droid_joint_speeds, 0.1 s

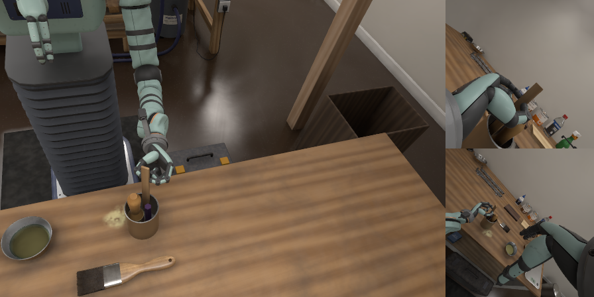R joints 129 43 -80 105 -120 104 -122, 404 21 383, 0 0 -100, 100 0 0, 81, tips 13 -10 103, 18 89 104, 3 90 105. L joints 26 6 -1 89 9 -14 98, 640 163 179, 69 -71 14, -71 -70 -4, 7, tips 15 -24 91, 15 -51 91, 5 -38 53. Torso joints 316. Camera 1021 108 808, -53 32 -78, 33 93 16

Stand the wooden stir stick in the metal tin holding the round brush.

[0.00, 0.01, 0.00, 0.01, 0.00, 0.00, 0.00, 0.00, 0.000, 0.000, 0.000, 0.000, 0.000, 0.000, 0.000, 0.000, 0.000, -0.08, -0.02, -0.05, -0.33, -0.10, 0.48, -0.16, 1.00, 0.000, 0.000, 0.000, 0.000, 0.000, 0.000, 0.000, 0.000, 0.000, 0.000]
